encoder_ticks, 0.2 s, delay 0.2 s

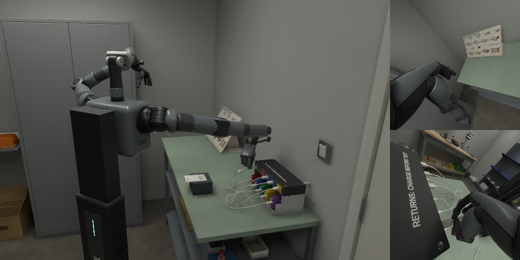R joints 53 66 -60 38 -102 114 -12, 466 -549 987, -5 -9 -99, -99 12 4, 0, tips 15 40 107, 24 51 109, 6 45 63, -14 43 56. L joints 77 81 -33 121 86 -97 58, 521 208 1385, 0 0 -100, -100 0 0, 96, tips 17 13 122, 29 -106 123, 6 -107 125, -18 -107 121. Torso joints 767. Base. Camera -961 -962 1668, 84 45 -30, 47 -88 1
2647,2796,1365,2476,891,3348,1908,0,15,40,107,24,51,109,6,45,63,-14,43,56,2919,2965,1670,3430,3023,939,2704,96,17,13,122,29,-106,123,6,-107,125,-18,-107,121,767,0,0,2048

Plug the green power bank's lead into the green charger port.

2667,2771,1355,2418,872,3342,1876,0,20,51,101,23,40,101,6,45,63,-14,43,56,2922,2959,1666,3427,3020,937,2705,96,17,13,122,29,-106,123,6,-107,125,-18,-107,121,767,0,0,2048
